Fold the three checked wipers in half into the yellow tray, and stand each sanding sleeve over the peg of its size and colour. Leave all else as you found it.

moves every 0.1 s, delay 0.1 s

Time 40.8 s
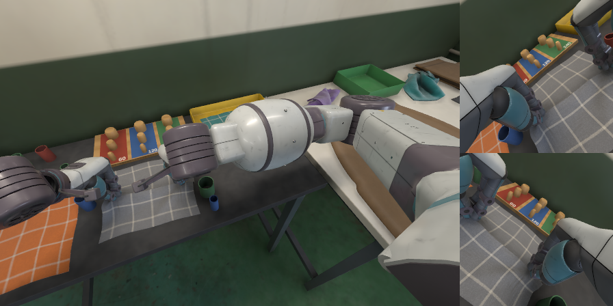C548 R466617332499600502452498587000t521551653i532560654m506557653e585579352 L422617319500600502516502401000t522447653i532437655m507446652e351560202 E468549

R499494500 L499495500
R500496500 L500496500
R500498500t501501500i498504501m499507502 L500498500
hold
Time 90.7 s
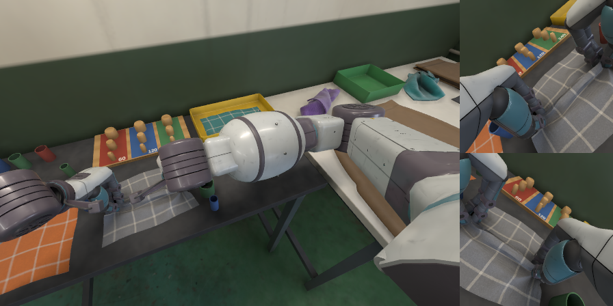C548 R464624330500600500453499588000t518552653i527566655m505565655e582585350 L422623317500600500514500401000t526455652i532437655m506446651e352563199 E468549

R500490499 L500490500i496522490
R500489500 L500490500t500472489m501503498
R500489500 L500490500i499523490
R500489500 L500490500
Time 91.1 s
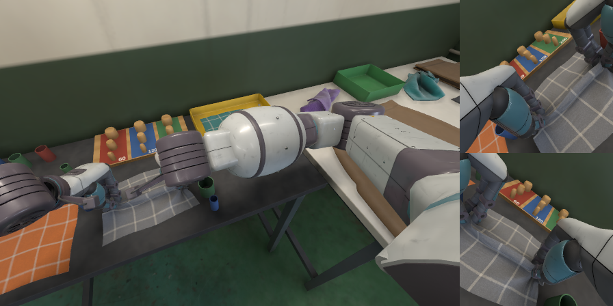C548 R464619330500600500453499588000t518552653i527566655m505565655e581584351 L422619317500600501514500401000t525455653i531437655m507446651e351561199 E468549

R500490500e498492504 L500490500
R500490500 L500490500
R500491500 L500492500t501471488
R500493500 L500494500
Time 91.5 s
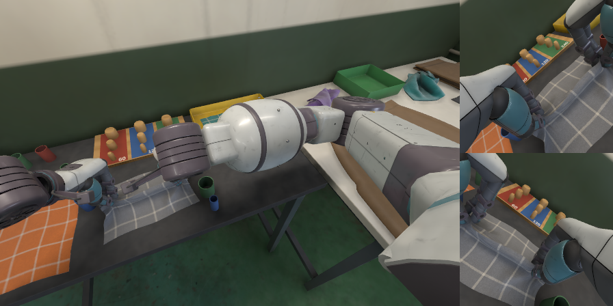C548 R464615330500600501453499588000t518552653i527566655m505565655e580581353 L422615317500600501514501401000t524455653i529437655m507446651e351560200 E468549

R500494500 L500495501
L500496501
hold
R500500501
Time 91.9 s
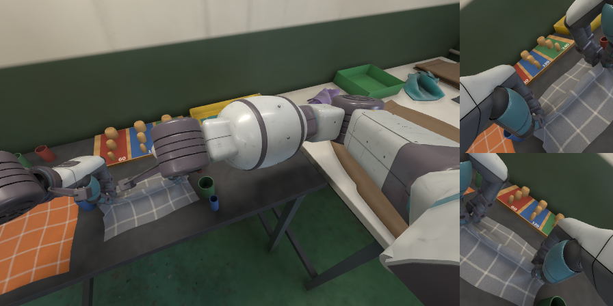C548 R464614330500600500453500588000t518552653i527566655m505565655e580581353 L422614317500600500514500401000t524455653i529437655m507446651e351559200 E468549

hold
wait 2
R500493500 L500494500
R500486500 L500486500e498490501
R501479500 L500479500
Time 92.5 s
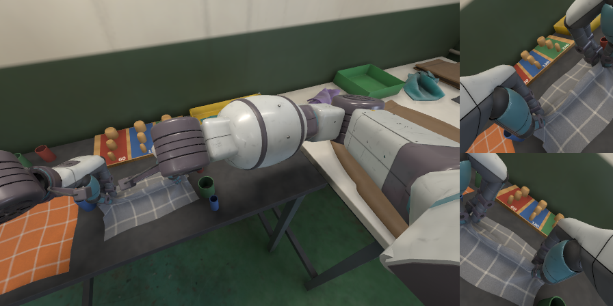C548 R464611330500600500453499588000t518552653i527566655m505565655e579580353 L422612317500600501514500401000t524455653i529437655m507446651e351557200 E468549

R502475500 L501475500
R502471501 L502471500
R503469502e496483507 L503469502
R504469504501499500500e499481507 L504469504501500501500
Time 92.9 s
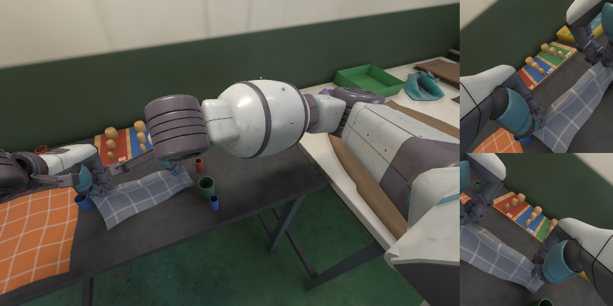C548 R465600330499600500453499588000t518552653i527566655m505565655e578575356 L422601317500600501514501401000t524455653i529437655m507446651e350552202 E468549

R506470506502499500500e502482506 L505470505502500501500
R507472510502499501500e507483504 L507472508502499500500
R509474513502499501500 L510474512502499500500
R514479517502499501500 L514480517502499500500e503491524
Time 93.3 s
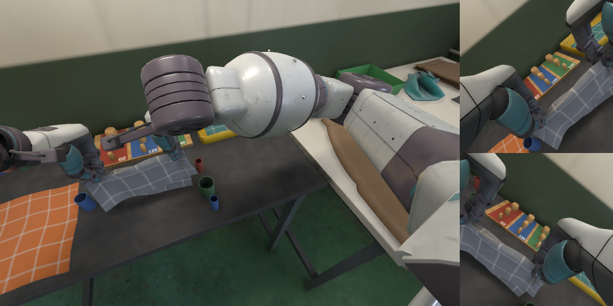C548 R467588334498600503452496588000t518552653i527566655m505565655e581567358 L425588320500600504515504401000t524455653i529437655m507446651e350548208 E468549

R518486520502499501500 L518487520503499501500
R521492522503499502500 L521492521503499501500
R523496521503499502500 L523495520503499501500
R524496521502499502500 L524496519503499501500
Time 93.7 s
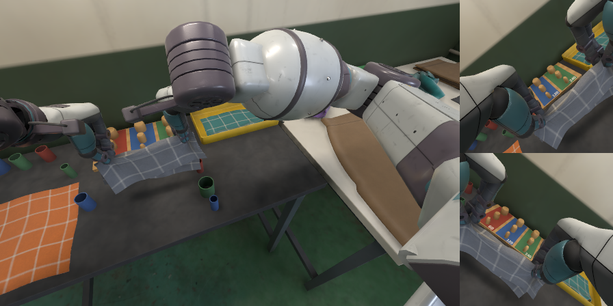C548 R475582342496600507451492587000t518552653i527566655m505565655e595563355 L433582329499600507516507402000t524455653i529437655m507446651e353547221 E468549

R524497520502499501500 L524497519503500501500e511500532
R524497520502499501500 L524498519503500500500e511499530
R524498520502499502500e541486483 L524498519503499500500e513500530
R525498520502500502500i502479491 L525498519
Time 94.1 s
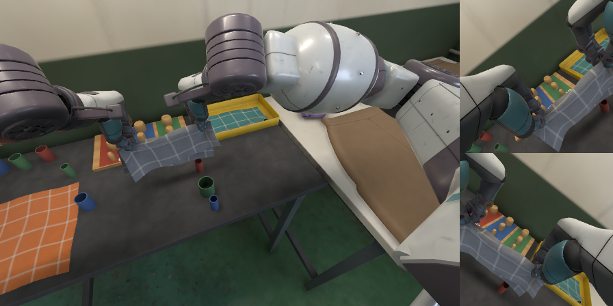C548 R485581351495599510450489586000t518552653i527566655m505565655e613558348 L443581337498599511517512402000t524455653i529437655m507446651e358547235 E468549

R525498520502500502500 L525497520503500501500
R525499521502499501500 L525498520503500501500
R525499521502499501500t507531486 L524499520503499500500e516501528
R524499520502499502500 L524500520503499500500e517500528
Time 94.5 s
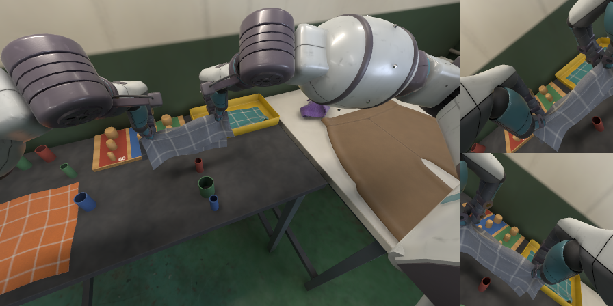C548 R496580360493599513450486585000t518552653i527566655m505565655e628552340 L454580346497599515517515403000t524455653i529437655m507446651e365548248 E468549

R524499520502500502500 L524499520e517500527
R524500521502500501500 L524500520502500501500e517501526
R523499522503499502500 L523499521503500501500e518500525
R523500522503499502500 L523501521503500500500e519503524
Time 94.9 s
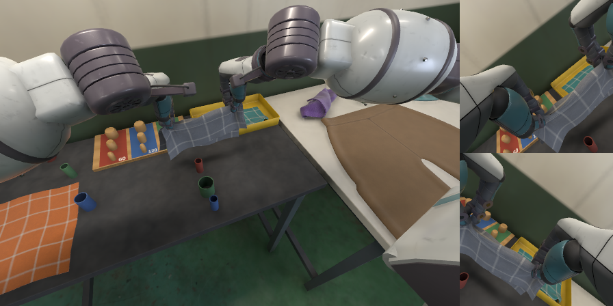C548 R506580370491598516450482585000t518552653i527566655m505565655e640546330 L464580355496598518518518403000t524455653i529437655m507446651e372548260 E468549

R523500523503500502500 L522500522503499500500e519503523
R522501523503500502500 L522501522504499500500e520502522
R520501524503499502500 L521501523504500501500
R520502525503499502500 L520501524504500501500
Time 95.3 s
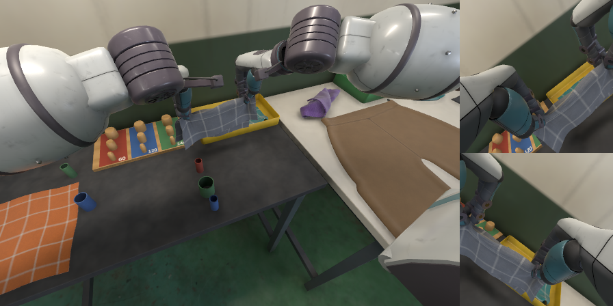C548 R515580380489597520450477583000t518552653i527566655m505565655e649540322 L473580365496597522519523404000t524455653i529437655m507446651e381549270 E468549

R520502525503499502500 L519502524504499501500
R519502525503500502500 L519502524504499500500e519502518
R518502525503500503500 L519502525504500500500e519501517
R518503525503499503500 L518502526504500501500e519502516
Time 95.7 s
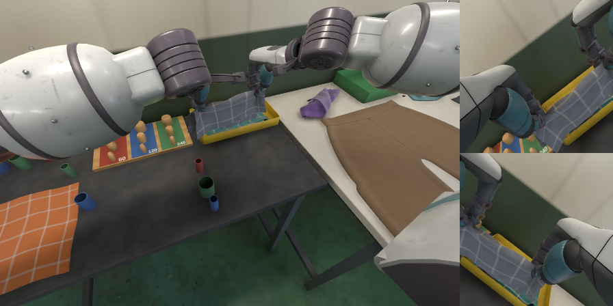C548 R523580391486596523450473582000t518552653i527566655m505565655e653535316 L481580375495596527519527406000t524455653i529437655m507446651e390550278 E468549

R518503526503500502500 L517503525504500501500e521503516
R516503524503500502500 L515504523504500501500e518503513
R513503521503500501500 L513503520503500500500e514503510
R510502516502500501500 L510502515503500500500e512502508
